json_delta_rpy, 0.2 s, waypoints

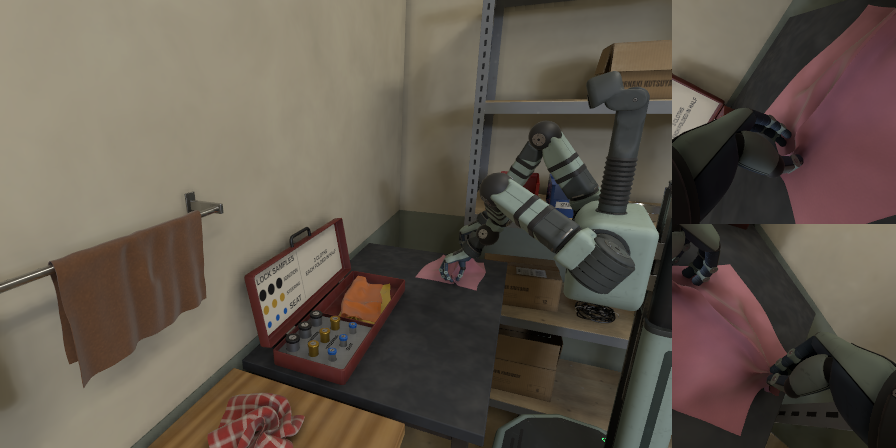R 456 -251 58, 1 1 -100, 100 10 1, 0, tips 13 28 104, 17 41 105, 4 40 105, -11 38 102. L 458 -74 13, 1 1 -100, -100 -9 -1, 25, tips 12 -23 105, 18 -62 105, 3 -59 106, -11 -39 102. Base. Camera 158 1208 616, 49 -82 -30, -86 -51 -2

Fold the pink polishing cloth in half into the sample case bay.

{"right": {"position": {"x": 0.0, "y": 0.1, "z": -1.0}, "rotation": {"roll": -0.2, "pitch": -0.1, "yaw": 0.0}, "thumb": {"thumb_x": 2.4, "thumb_y": 22.5, "thumb_z": -8.9}, "index": {"index_x": -1.2, "index_y": -13.3, "index_z": -6.6}, "middle": {"middle_x": 0.5, "middle_y": -6.5, "middle_z": -3.5}, "ring": {"ring_x": 0.0, "ring_y": 0.8, "ring_z": 0.0}}, "left": {"position": {"x": -1.2, "y": 0.8, "z": -2.4}, "rotation": {"roll": -0.4, "pitch": 0.7, "yaw": 0.1}, "grip": 0.16, "thumb": {"thumb_x": 2.0, "thumb_y": -12.0, "thumb_z": -3.0}, "index": {"index_x": 0.0, "index_y": 7.0, "index_z": -1.0}, "middle": {"middle_x": 0.0, "middle_y": 5.0, "middle_z": -1.0}, "ring": {"ring_x": 0.0, "ring_y": -15.0, "ring_z": 0.0}}, "base": {"forward": 0.0, "left": 0.2, "turn_left": 0.0}}
